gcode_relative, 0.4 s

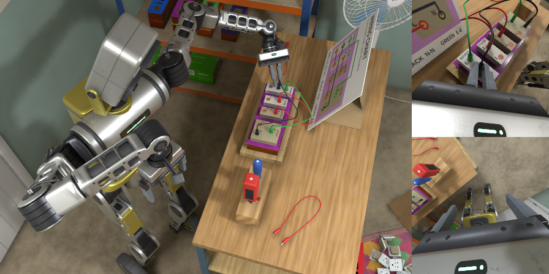R 330 -91 404, 0 0 -100, 0 -100 0, 110. L 213 576 96, 61 -46 -65, -60 -80 0, 10. Base. Camera 878 -436 1505, -42 39 -82, 75 66 -7

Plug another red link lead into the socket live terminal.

T2 G91 G1 X-3.9 Y2.9 Z5.2 A0.0 B0.2 C0.0 S21.5
